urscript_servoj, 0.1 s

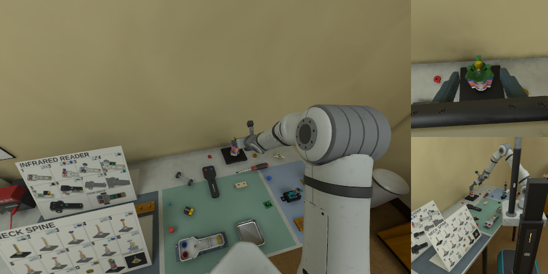R joints -47 40 106 -48 -17 -147, 488 527 174, 32 65 -69, 90 -43 1, 69. Torso joints 559. Base. Head 50 46. Camera -24 212 796, 45 53 -72, 77 -64 0
servoj([-0.8189, 0.6998, 1.8558, -0.8303, -0.2895, -2.5615])
rq_move(96)
set_torso([0.559])
set_base([0.000, 0.000, 0.0000])
set_head([0.8731, 0.8046])

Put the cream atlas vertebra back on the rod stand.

servoj([-0.7803, 0.6201, 1.9174, -0.8619, -0.2946, -2.5379])
rq_move(59)
